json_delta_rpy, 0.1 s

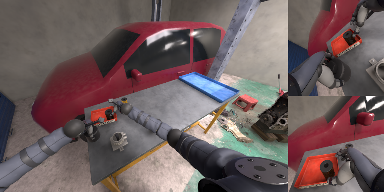R 701 2 113, 30 60 -74, 91 -40 5, 74, tips 15 2 124, 21 91 126, 4 91 125, -12 91 122, -27 89 109. L 558 149 109, 0 0 -100, -100 -10 0, 69, tips 16 -6 125, 21 -89 125, 4 -90 125, -12 -84 121, -28 -85 109. Base. Camera 131 -32 656, 73 -29 -62, -36 -93 0

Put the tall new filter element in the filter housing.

{"right": {"position": {"x": -11.9, "y": -16.1, "z": 5.4}, "rotation": {"roll": 0.1, "pitch": 0.2, "yaw": -1.0}}, "left": {"grip": 0.56}}
